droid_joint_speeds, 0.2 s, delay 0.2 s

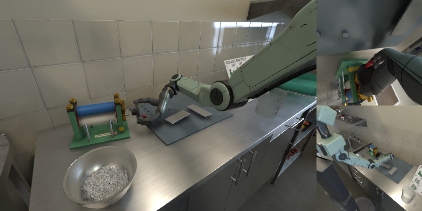R joints 30 36 51 62 -108 129, 683 -77 93, 59 81 0, -57 42 -71, 79, tips 19 7 149, 27 105 150, 5 105 150, -16 98 146. Torso joints 750. Base. Camera 209 378 448, 55 -71 -45, -79 -61 -2

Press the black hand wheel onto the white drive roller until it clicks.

[0.00, 0.01, -0.01, 0.00, 0.00, 0.00, 0.45, 0.000, 0.000, 0.000, 0.000, 0.000, 0.000, 0.000, 0.000, 0.000, 0.000, 0.000, 0.000, 0.000, 0.000, 0.000, 0.00]
